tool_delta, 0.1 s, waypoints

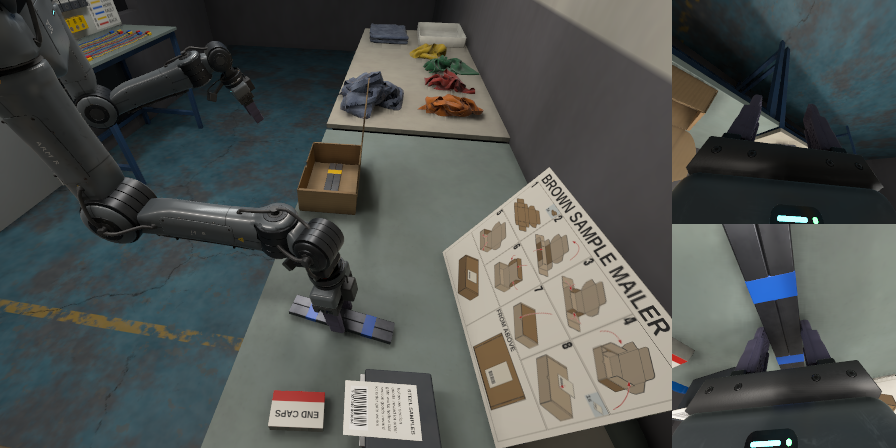R 12 594 349, 19 98 -6, 31 0 95, 46. L -278 477 1053, 32 93 19, -51 0 86, 60. Base. Camera 1394, 0 69 73, 100 0 0

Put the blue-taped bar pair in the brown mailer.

R495506423495500477490 L500500499500501500500 B500500500
